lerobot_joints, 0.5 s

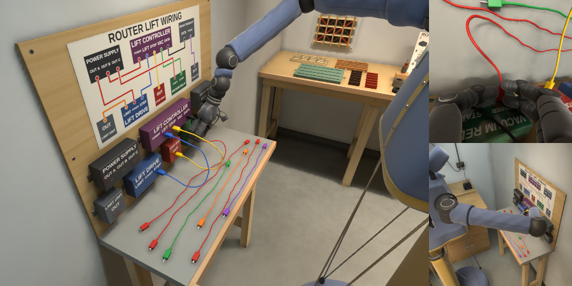R joints 87 45 -115 103 -40 -13 57, 801 -185 93, 29 28 -92, 3 95 30, 5, tips 0 -15 160, 15 10 163, -15 15 162. Torso joints 869. Base. Camera 335 681 768, 33 -74 -58, -91 -40 0
{"j1.pos": 86.8, "j2.pos": 44.5, "j3.pos": -115.0, "j4.pos": 102.8, "j5.pos": -40.4, "j6.pos": -12.9, "j7.pos": 56.9, "grip.pos": 3, "thumb_x.pos": 0.0, "thumb_y.pos": -15.1, "thumb_z.pos": 159.5, "index_x.pos": 15.2, "index_y.pos": 9.6, "index_z.pos": 162.8, "middle_x.pos": -15.2, "middle_y.pos": 15.1, "middle_z.pos": 162.2, "t1.pos": 868.8, "forward.pos": 0.0, "left.pos": 0.0, "turn_left.pos": 0.0}

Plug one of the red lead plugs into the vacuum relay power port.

{"j1.pos": 86.8, "j2.pos": 44.4, "j3.pos": -114.9, "j4.pos": 102.6, "j5.pos": -40.3, "j6.pos": -12.9, "j7.pos": 57.1, "grip.pos": 15, "thumb_x.pos": 0.0, "thumb_y.pos": -24.8, "thumb_z.pos": 159.9, "index_x.pos": 15.2, "index_y.pos": 23.8, "index_z.pos": 160.2, "middle_x.pos": -15.2, "middle_y.pos": 22.8, "middle_z.pos": 160.0, "t1.pos": 868.8, "forward.pos": 0.0, "left.pos": 0.0, "turn_left.pos": 0.0}
